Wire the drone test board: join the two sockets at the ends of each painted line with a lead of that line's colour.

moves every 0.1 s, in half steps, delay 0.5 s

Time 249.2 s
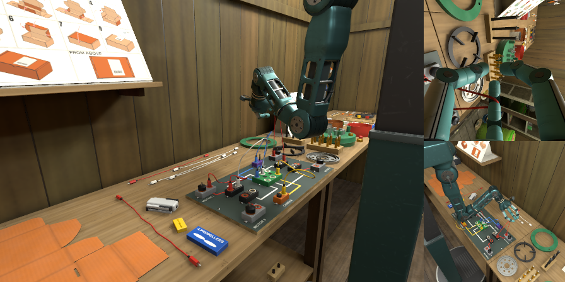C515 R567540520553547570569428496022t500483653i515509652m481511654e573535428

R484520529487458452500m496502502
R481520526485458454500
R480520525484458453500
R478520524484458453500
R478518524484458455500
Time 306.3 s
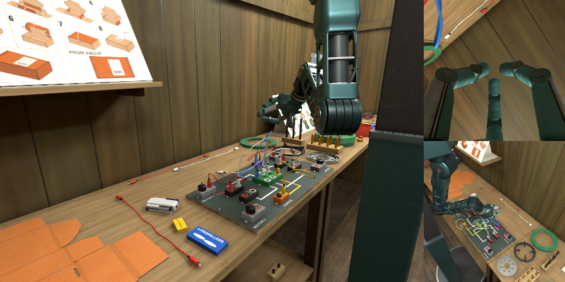C515 R549537487431541560447415498018t500483652i515509652m485509652e574524391

R464514510488528527500
R478510507492520517500
hold
R497500500
hold
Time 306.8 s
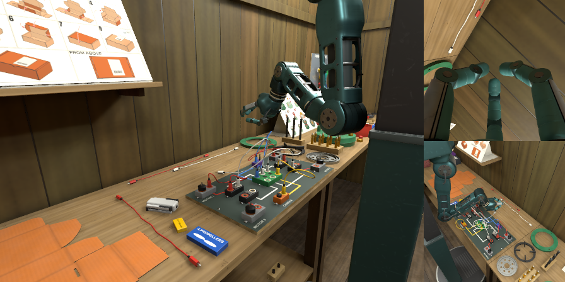C515 R535539492440544567463411526018t500483652i515509652m485509652e583527402

hold
B497500500
B487500500
B472500500
B457500500
B447500500
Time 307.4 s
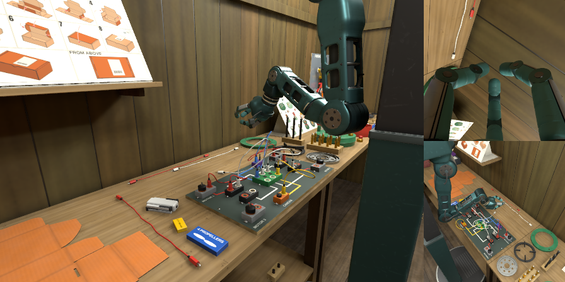C515 R531540493444541572476409534018t500483652i515509652m485509652e585527403

B440500500
B437500500
B439500500
B446500500
B457500500
